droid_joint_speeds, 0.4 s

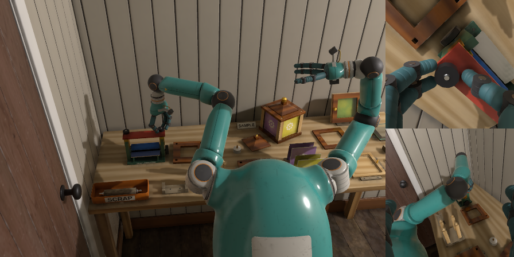R joints 118 66 12 113 118 -85 125, 311 -123 1294, 22 96 -19, 96 -25 -16, 126, tips 0 -75 146, 12 74 147, -12 74 147. L joints 152 10 105 94 -115 -93 -113, 504 406 942, 1 0 -100, -73 68 0, 29, tips 0 23 145, 12 -23 146, -12 -23 146. Torso joints 299. Base. Camera -822 247 1878, 81 1 -58, -1 -100 -3

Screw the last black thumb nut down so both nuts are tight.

[0.00, 0.00, 0.00, 0.00, 0.00, 0.00, 0.00, 0.00, 0.000, 0.000, 0.000, 0.000, 0.000, 0.000, 0.000, 0.000, 0.000, -0.14, -0.05, -0.17, 0.01, 0.13, -0.15, 2.16, 0.75, 0.000, 0.005, 0.000, 0.000, 0.000, 0.000, 0.000, -0.003, 0.000, 0.000, 0.000, 0.000, 0.000]
